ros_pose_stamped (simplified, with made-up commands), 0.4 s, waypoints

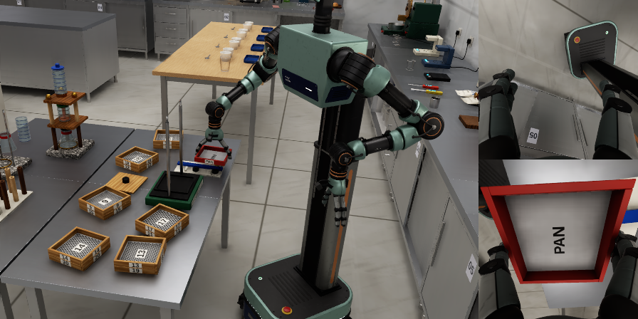R 247 -465 79, 0 -1 -100, 76 -65 0, 126, tips 0 -81 141, 12 84 140, -12 84 140. L 123 280 163, 0 0 -100, -27 -96 0, 126, tips 0 75 145, 12 -74 147, -12 -74 147. Base. Camera 1141 1346 1085, -44 -77 -45, -88 48 4
right_pose: {position: {x: 0.2467, y: -0.4648, z: 0.0790}, orientation: {x: 0.908, y: 0.419, z: -0.002, w: 0.002}}
right_gripper: {position: 0.1261}
right_thumb: {thumb_x: 0.0000, thumb_y: -0.0806, thumb_z: 0.1415}
right_index: {index_x: 0.0115, index_y: 0.0836, index_z: 0.1399}
right_middle: {middle_x: -0.0115, middle_y: 0.0837, middle_z: 0.1402}
left_pose: {position: {x: 0.1229, y: 0.2803, z: 0.1628}, orientation: {x: -0.991, y: 0.138, z: 0.000, w: 0.002}}
left_gripper: {position: 0.1261}
left_thumb: {thumb_x: 0.0000, thumb_y: 0.0751, thumb_z: 0.1454}
left_index: {index_x: 0.0115, index_y: -0.0741, index_z: 0.1465}
left_middle: {middle_x: -0.0115, middle_y: -0.0741, middle_z: 0.1465}
base: {forward: 0.0000, left: 0.0000, turn_left: 0.000}

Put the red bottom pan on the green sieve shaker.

right_pose: {position: {x: 0.3060, y: -0.3780, z: 0.0943}, orientation: {x: 0.902, y: 0.431, z: 0.000, w: 0.000}}
right_thumb: {thumb_x: 0.0000, thumb_y: -0.0512, thumb_z: 0.1501}
right_index: {index_x: 0.0115, index_y: 0.0593, index_z: 0.1485}
right_middle: {middle_x: -0.0115, middle_y: 0.0604, middle_z: 0.1487}
left_pose: {position: {x: 0.1229, y: 0.2804, z: 0.1627}, orientation: {x: -0.991, y: 0.137, z: 0.000, w: 0.001}}
base: {forward: 0.0000, left: -0.0001, turn_left: 0.000}
